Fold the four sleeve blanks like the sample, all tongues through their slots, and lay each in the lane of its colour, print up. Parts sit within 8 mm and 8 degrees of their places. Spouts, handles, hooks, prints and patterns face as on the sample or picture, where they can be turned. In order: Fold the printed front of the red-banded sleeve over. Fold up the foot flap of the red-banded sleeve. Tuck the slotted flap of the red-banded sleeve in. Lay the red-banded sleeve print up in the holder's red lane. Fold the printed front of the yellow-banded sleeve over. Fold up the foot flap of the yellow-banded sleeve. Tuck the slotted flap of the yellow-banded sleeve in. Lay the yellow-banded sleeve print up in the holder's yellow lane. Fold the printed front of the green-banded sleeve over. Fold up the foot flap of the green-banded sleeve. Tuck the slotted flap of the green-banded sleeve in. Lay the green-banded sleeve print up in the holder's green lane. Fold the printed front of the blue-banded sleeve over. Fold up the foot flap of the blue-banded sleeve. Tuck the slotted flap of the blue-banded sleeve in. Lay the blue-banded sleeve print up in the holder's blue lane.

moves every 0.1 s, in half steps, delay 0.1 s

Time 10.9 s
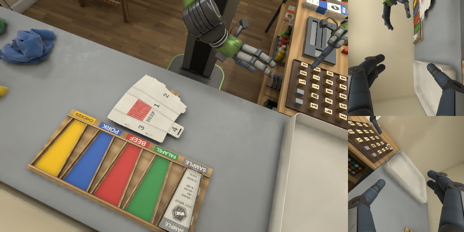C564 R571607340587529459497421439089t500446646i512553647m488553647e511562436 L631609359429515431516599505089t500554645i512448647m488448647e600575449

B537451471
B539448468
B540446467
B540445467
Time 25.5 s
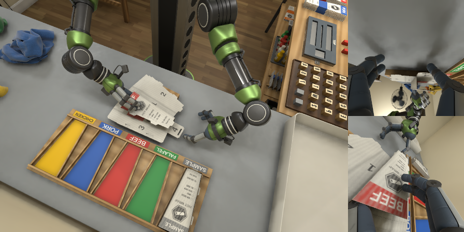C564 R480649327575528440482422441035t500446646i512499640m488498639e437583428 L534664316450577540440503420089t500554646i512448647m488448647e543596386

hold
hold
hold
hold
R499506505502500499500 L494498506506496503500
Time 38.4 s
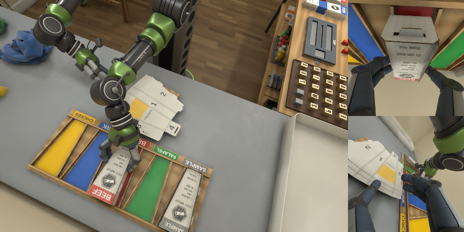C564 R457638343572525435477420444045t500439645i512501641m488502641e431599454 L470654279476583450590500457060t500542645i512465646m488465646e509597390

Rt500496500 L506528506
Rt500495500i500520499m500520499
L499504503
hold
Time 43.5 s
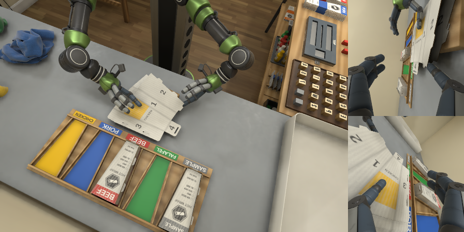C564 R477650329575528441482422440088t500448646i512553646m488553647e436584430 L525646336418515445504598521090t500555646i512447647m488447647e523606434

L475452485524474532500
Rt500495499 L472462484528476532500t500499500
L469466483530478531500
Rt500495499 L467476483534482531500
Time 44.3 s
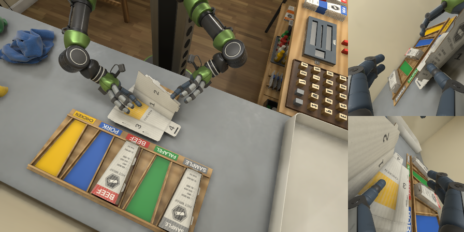C564 R477650328575528440482422440088t500447645i512553646m488553647e436584430 L515634329431510429462579548090t500554645i512447647m488447647e523605437

L461498486542484520500
L461500486541484518500
L461504486542484517500
Rt500494499 L461508486543484514500
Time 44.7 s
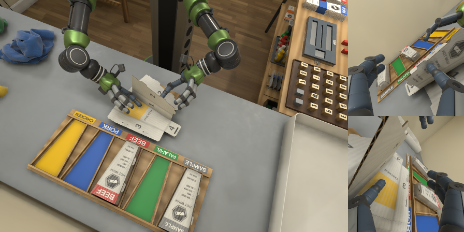C564 R477650328575528440482422440089t500447646i512553646m488553647e436584430 L509634326436520426448560561089t500554645i512447647m488447647e524605438

L463510485543482514500
L465514484542480512500
L468516484543478510500t500501500
Rt500493499 L473522481542478508500
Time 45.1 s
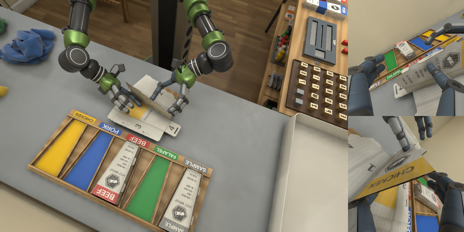C564 R477650328575528440482422440089t500446646i512553646m488553647e436584430 L503636323442534426437538568089t500553645i512447647m488447647e526606436

L481526479541476506500
L491534480541474506500
L499536482541472506500
L509538488541472506500
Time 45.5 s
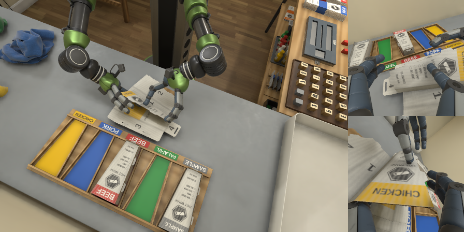C564 R477650328575528441482422440089t500446646i512553646m488553647e436584429 L499641319450550429426518565090t500554645i512447647m488447647e527606433

L516536491538474506500
L519534496535476505500
L518528499530480503500t500499500
L512516500520486502500
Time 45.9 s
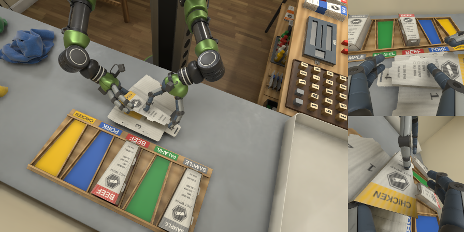C564 R477650328575528440482422440089t500446646i512553646m488553647e436584429 L501648318458564435416501555091t500555645i512447647m488447647e528606429

Rt500493498 L507506500
hold
L501500502t500498500
Rt500493499
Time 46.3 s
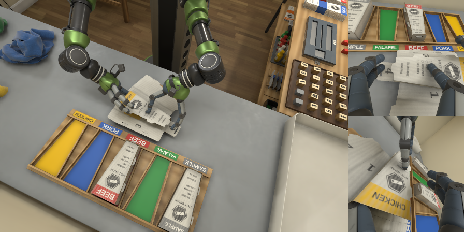C564 R477650328575528440482422441090t500446645i512553646m488553647e436584429 L503650317461569439413495549090t500555645i512447647m488447647e528606428

hold
hold
Ri500490500m500491500
Ri500486500m500486500 Lt500499501
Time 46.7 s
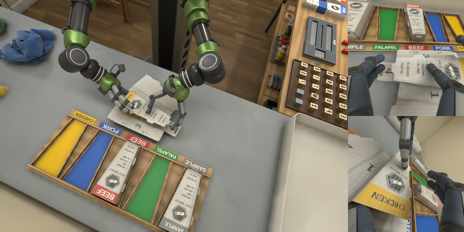C564 R477650328575528440482422441090t500446645i512552646m488553647e436584429 L503650317461569439413495549090t500554645i512447647m488447647e528606428

Ri500486500
Ri500486499m500486499
Ri500487499m500487499
Ri500488499m500488499
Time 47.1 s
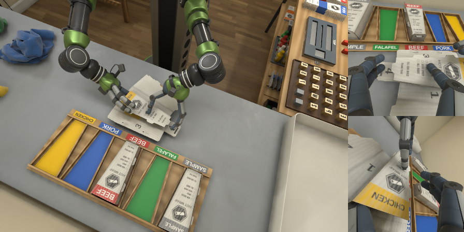C564 R477650328575528440482422441074t500446645i512536646m488537646e436584429 L503650317461569439413495550089t500554646i512447647m488447647e528606428

Ri500490499m500489499
Ri500490499m500490499
Ri500491499m500490499 Lt500499500
Ri500491499m500491499
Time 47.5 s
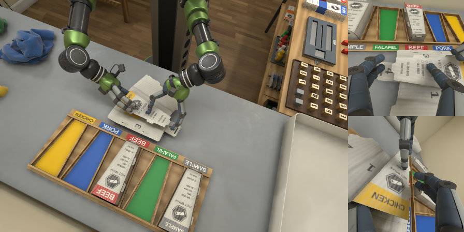C564 R477650328575528440482422441061t500446645i512524645m488525645e436584429 L503650317461569439413495550089t500554646i512447647m488447647e528606428

Ri500491499m500491499 Lt500500499
Ri500491499m500491499
Ri500491499m500491499
Ri500491498m500491498
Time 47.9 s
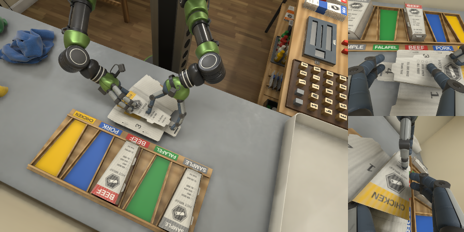C564 R477650328575528440482422441051t500446645i512514644m488514644e436584429 L503650317461569439413495550089t500554645i512447647m488447647e528606428

Ri500491498m500491498 L501498502
Ri500491497m500491497 L508498502508494502500
Ri500492497m500491497 L518498499519486505500
Ri500494498 L527496498529480506500
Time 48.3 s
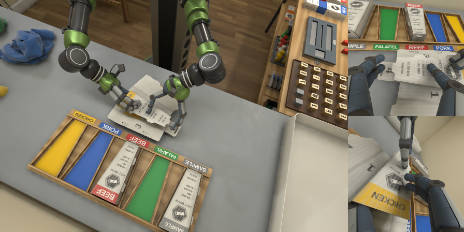C564 R477650328575528440482422441041t500446645i512504642m488505642e436584430 L504650317462570440413493548090t500554645i512447647m488447647e528606428

R500504507m500492497 L531496498535476508500
Rm500492497 L532494500537474508500
Rm500492497 L534496499537474508500
Rm500493498 L537498499536474507500
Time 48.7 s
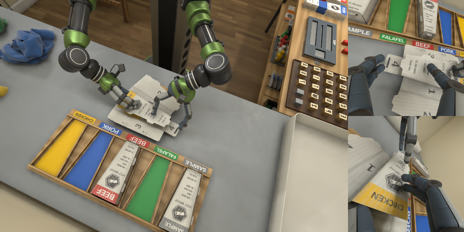C564 R477650328575528440482422441036t500446645i512499640m488498640e436584430 L509650317466580450407481533090t500554645i512447647m488447647e529606425

Rm500497499 L538500498536474507500
Rm500501501 L540502497536472507500
L540504497536472507500
L540502497536474507500
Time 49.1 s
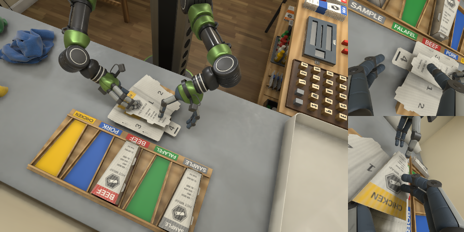C564 R477650328575528440482421441034t500446645i512499640m488495639e436584430 L516651317469588463405471512090t500554645i512447647m488447647e530606420

L538502498538474506500
L538502498538474506500
L536502498537472504500
L536504498535474505500
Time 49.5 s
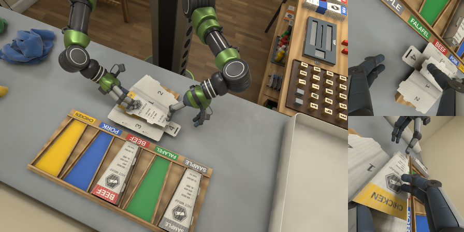C564 R477650328575528440482421441035t500446645i512499640m488496640e436584430 L523652316470593479406467490090t500554645i512447647m488447647e532605414

L533508497535474505500
L532510495537474504500
L529512494537474504500
L526512494539474503500
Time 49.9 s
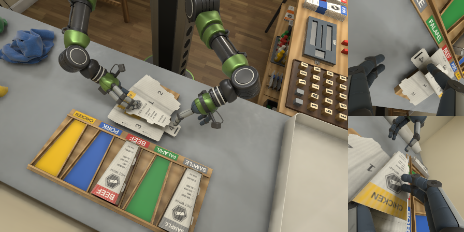C564 R477650328575528440482421441035t500446645i512499640m488496640e436584430 L529653316469595495410469469090t500554645i512447647m488447647e534604408

L526512494537474504500
L526512494537474504500
L525514495537474504500
L519514496537474504500
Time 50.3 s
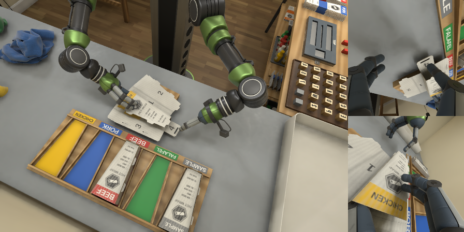C564 R477650328575528440482421441035t500446645i512499640m488496640e436584430 L533656315466593511417476449090t500554645i512447647m488447647e537602400

L512516500537476504500
L503518505537476504500
L495520507538476506500
L490522511540476505500
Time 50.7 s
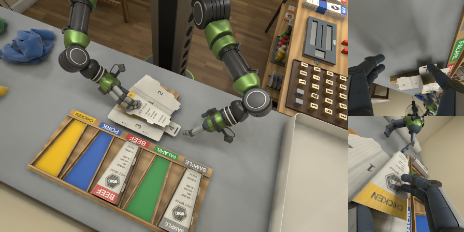C564 R477650328575528440482421441035t500446645i512499640m488496640e436584430 L535659315460588526427487433090t500554645i512447647m488447647e540600393

L488522512540476505500
L490520511537478504500
L489518509533480504500
L492512507523486503500
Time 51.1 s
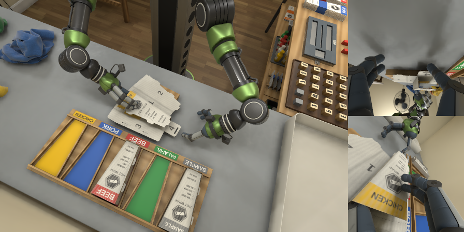C564 R477650328575528440482421441035t500446645i512499640m488496640e436584430 L533663317453579540437502422090t500554645i512447647m488447647e542597388

L494506506513492502500
hold
hold
hold
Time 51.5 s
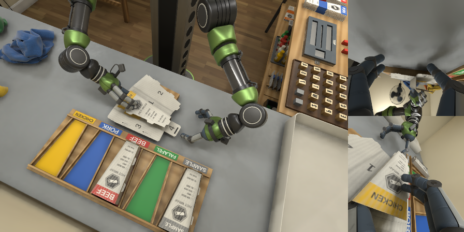C564 R477650328575528440482421441035t500446645i512499640m488496640e436584430 L532664317450575544441508420090t500554645i512447647m488447647e543596386

L500498504505492501500
L498498508510486506500
L494496510515482510500
L490496511516482511500
L487496510515486510500
